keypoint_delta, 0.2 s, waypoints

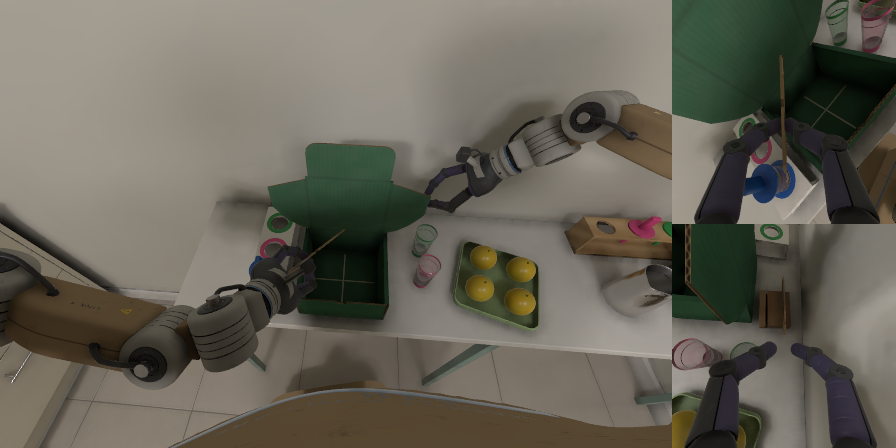R 215 500 438, -61 78 16, 10 -13 99, 16, tips 0 -17 146, 0 16 147. L -59 497 273, 31 60 73, 60 47 -64, 0, tips 0 7 146, 0 -7 146. Base. Head -8 54. Camera 1516, 0 81 59, 100 0 0

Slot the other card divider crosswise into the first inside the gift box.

R492520503500499506500500497t500500500i500500500 L502508496486492515485490512t500488494i500518490 B500500500
